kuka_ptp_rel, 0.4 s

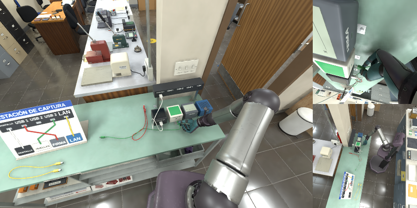R joints 26 68 14 92 43 48 39, 509 77 896, 4 99 -11, -8 -11 -99, 0, tips 17 36 124, 16 55 125, 7 45 62, -10 43 55, -22 42 51. Torso joints 804. Base. Camera 19 165 1685, 63 10 -77, 16 -99 0

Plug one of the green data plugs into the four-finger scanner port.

PTP_REL {A1 0.91, A2 1.85, A3 1.10, A4 -1.87, A5 -0.33, A6 0.94, A7 -2.67}
